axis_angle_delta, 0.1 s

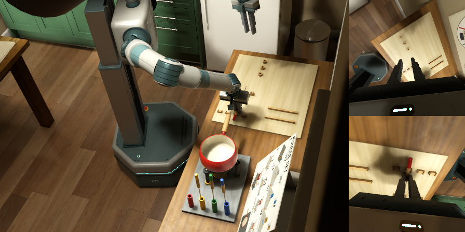R 539 -374 26, 10 30 -95, -95 31 0, 11. L 615 -90 270, 15 -13 -98, 75 -63 20, 30. Base. Camera 519 -1809 1588, -14 66 -74, 99 6 -13

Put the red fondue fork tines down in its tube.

right position: -0.2 -0.2 2.6; rotation: -0.80 0.25 0.55 1.8; gripper: 0.0
left position: 0.0 0.0 0.0
base: 0.0 0.0 0.0
